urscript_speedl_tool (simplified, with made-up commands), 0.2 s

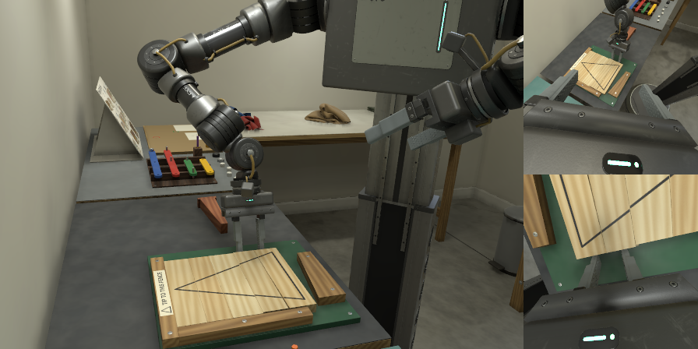R -8 471 896, 10 95 -31, -96 0 -30, 38. L 212 155 665, -62 58 53, 75 22 63, 110. Base. Camera 1361, 1 32 95, 100 -4 0

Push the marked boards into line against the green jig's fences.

right: speedl(in_tool([0.022, 0.004, 0.007, 0.00, 0.00, 0.00]), a=5)
right: rq_move(166)
left: speedl(in_tool([0.000, 0.000, 0.000, 0.00, 0.00, 0.00]), a=5)
left: rq_move(0)
set_base([0.000, 0.000, 0.00])
